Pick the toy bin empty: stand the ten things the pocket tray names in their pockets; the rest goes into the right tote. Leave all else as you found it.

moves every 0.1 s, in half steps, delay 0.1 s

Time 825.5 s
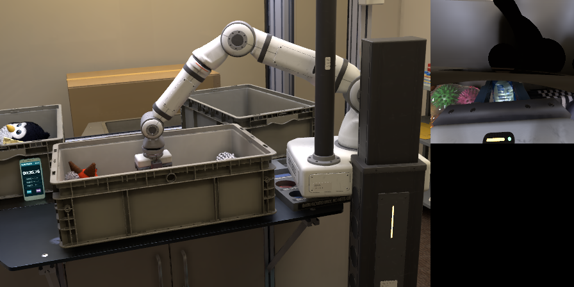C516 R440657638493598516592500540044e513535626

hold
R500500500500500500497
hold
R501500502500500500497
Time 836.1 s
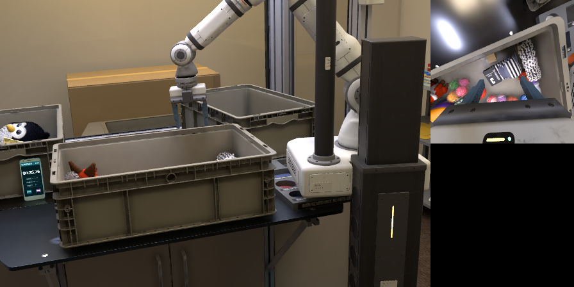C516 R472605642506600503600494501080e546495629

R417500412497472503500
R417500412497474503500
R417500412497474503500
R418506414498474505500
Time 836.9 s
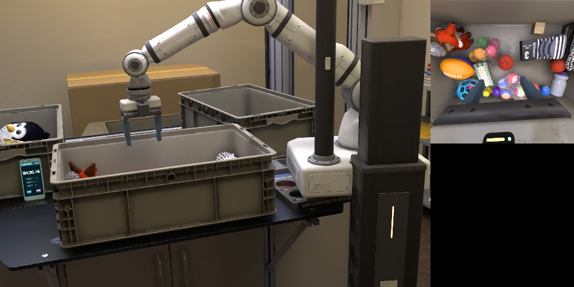C516 R439608606501600501593498538080e525516614

R443566442499488503500
R457562458499492503500
R470548472499494503500
R485526485
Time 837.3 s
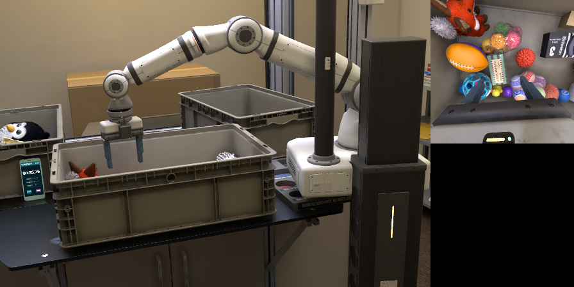C516 R427620594500600501589499546080e515533607

hold
hold
hold
R500500500
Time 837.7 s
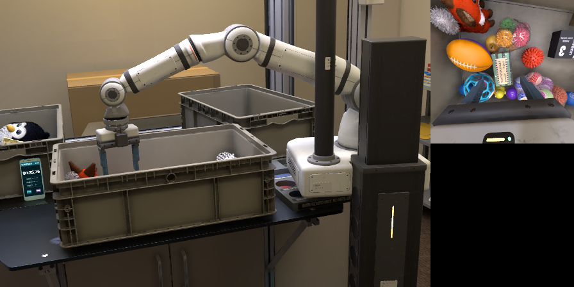C516 R425624592500600500588500547080e513536606

hold
R500504500
R500520500
R502542499500502500500
R503560497
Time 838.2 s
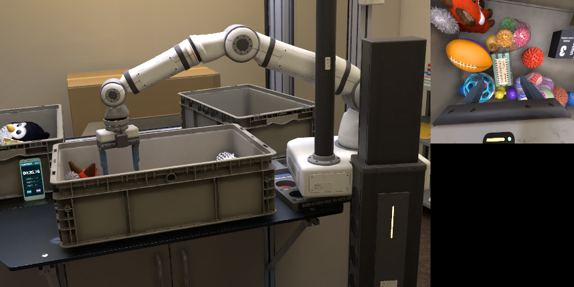C516 R425625592499600500588500547080e513537606

R503568497499502498500
R501568497
R499562498500502500500
R499554498
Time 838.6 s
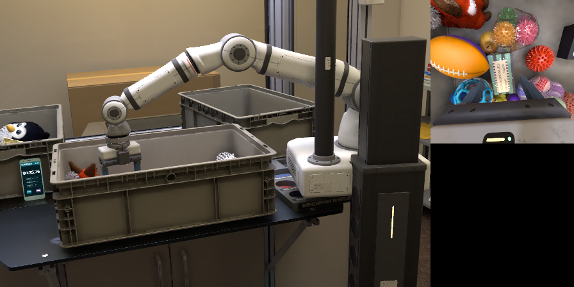C516 R426638591501600500589500546080e510544606

R502548499
R500542500
R500536500
R500520500
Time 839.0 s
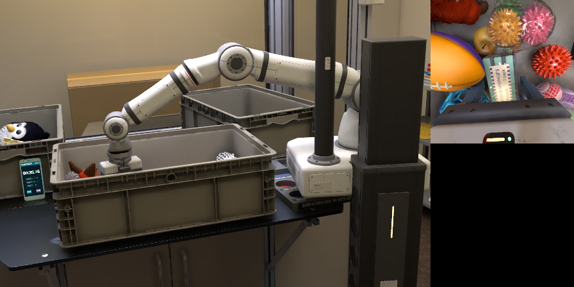C516 R426649591500600500589500545080e509549605

hold
hold
R500498500498500501496
R500500500
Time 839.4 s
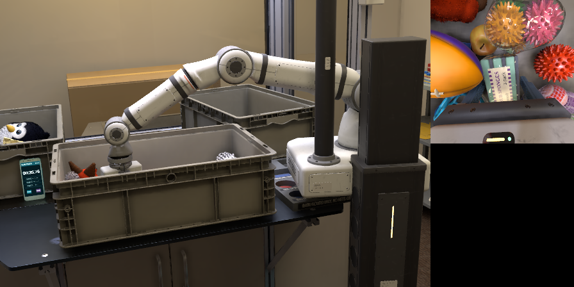C516 R426651591500600500589500545080e508551605

R500500500500500500496
R500500500500500500496
R500500500500500500496
R500500500500500500496
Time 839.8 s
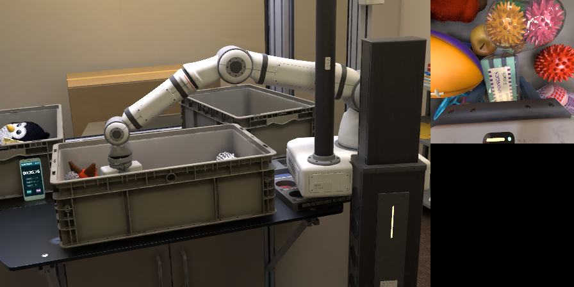C516 R425651591500600500589500545072e508551605

R500500500500500500496
R500500500500500500496
R500498500500500500496
R501498502500500500496
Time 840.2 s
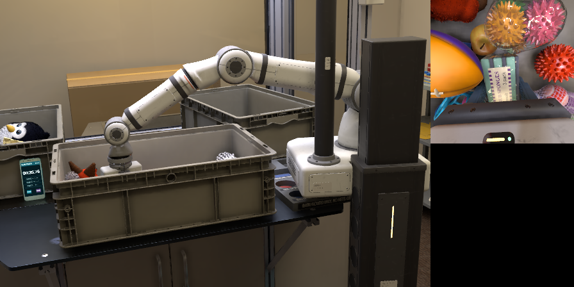C516 R425651591500600500589500545064e508551605

R500500500500500500496
R500500500500502500496
hold
R502500499500500500496
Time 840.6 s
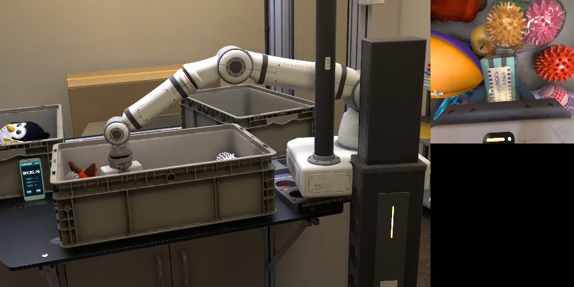C516 R425651591500600500589500545057e508551605

hold
R500500500500500500496
hold
R500500500500500500496
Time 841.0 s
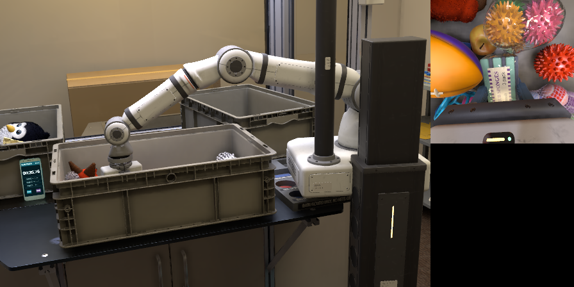C516 R426651591500600500589500545053e508551605

hold
R500500500500500500496
hold
R501500502500500500496
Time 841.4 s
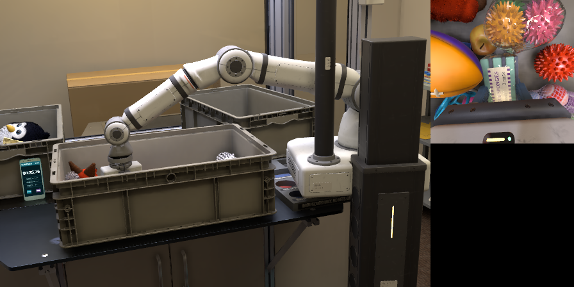C516 R425651591500600500589500545050e508551605

hold
hold
R500500500500500500496
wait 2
R500476500
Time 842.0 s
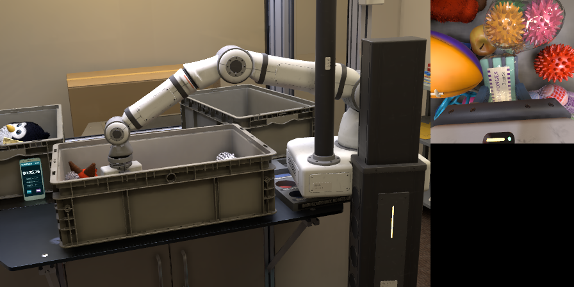C516 R426651591500600500589500545048e508551605

R501452502500500500496
R504430505
R512424512500502500500
R521414523500504500500
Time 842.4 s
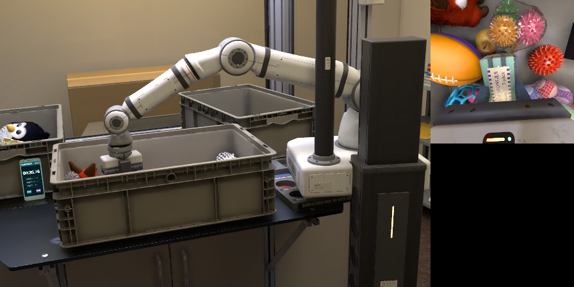C516 R426641592500600500589501545047e510545606

R532406536500506500496
R540402546499506498500
R547404551501506497506
R551408556501510497500
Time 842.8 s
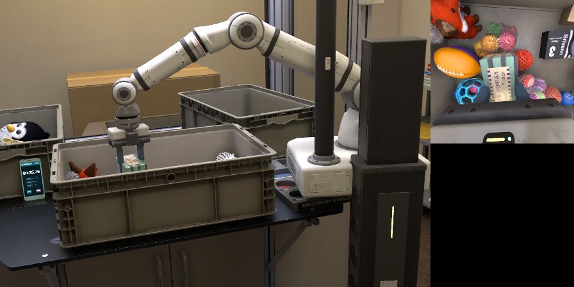C516 R433622599500600499591501541045e517528610

R556414561502512499506
R561424569500516500500
R567438575500518500506
R574452581499522498500
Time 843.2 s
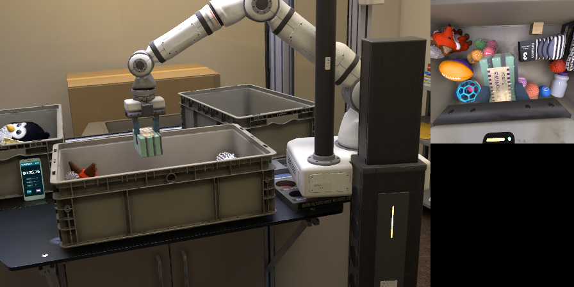C516 R444606612499600500595501533043e528511616

R577468584501526497506
R578482586501528497500
R579492588502530499506
R581498589500530500500
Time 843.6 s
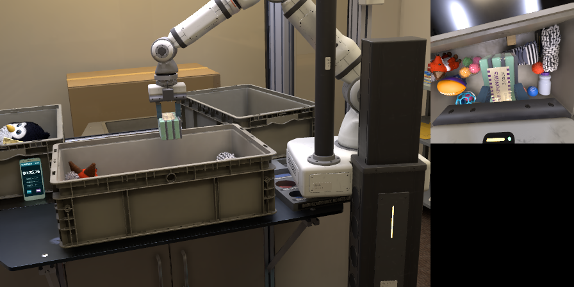C516 R459600630500600500599500515042e541499624

R581500589500530500506
R581500589499530498500
R579500589501532497506
R579500589502532499500
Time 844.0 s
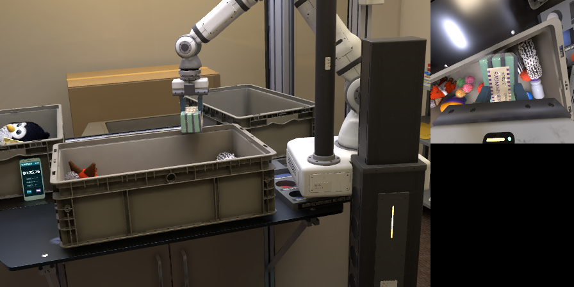C516 R476600648500600499600500493041e552492631

R580500587502530499506
R580498587500530500500
R579498589500530500506
R579500589502530499500
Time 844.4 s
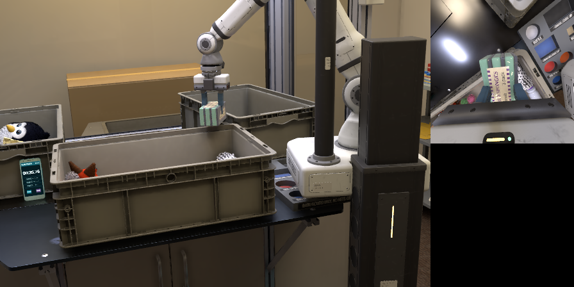C516 R492600666499600499596500471040e562487637

R579500588501530497500
R579500588501530497500
R579500589502532499500
R581500589502532499500
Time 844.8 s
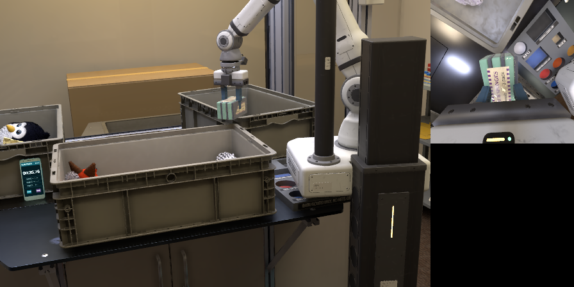C516 R508600684500600499588500452040e569485642

R579498588500530500500
R579498588500530500500
R579500589502530499500
R579500589501530497500
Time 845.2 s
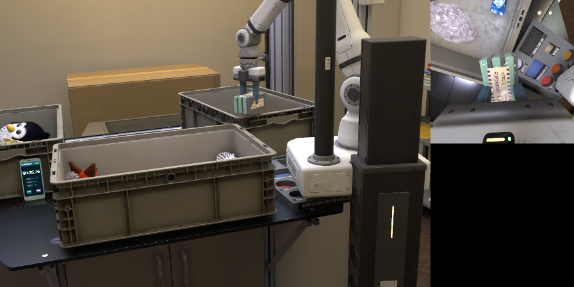C516 R524600703499600499575500434040e576485648

R579500589501530497500
R578500590502530499500
R579502589502528499500
R579504589502524499500
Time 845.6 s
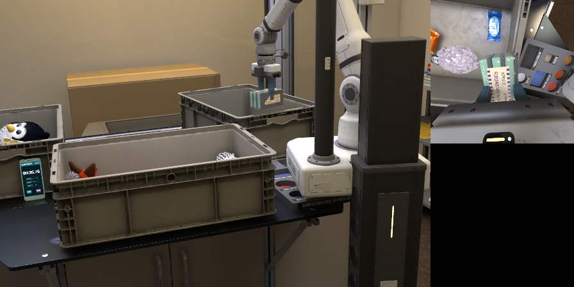C516 R541600721500600500559500419040e581486656

R577508588500520500500
R576516587500516500500
R573528579502514499500
R561552563501510497500
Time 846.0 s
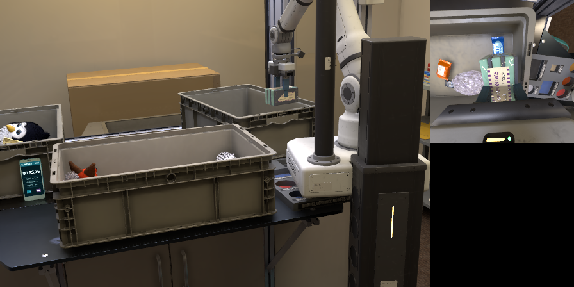C516 R556603739499600499547500412040e585490666

R546576543502506499500
R527596521
R512604503
R504606494
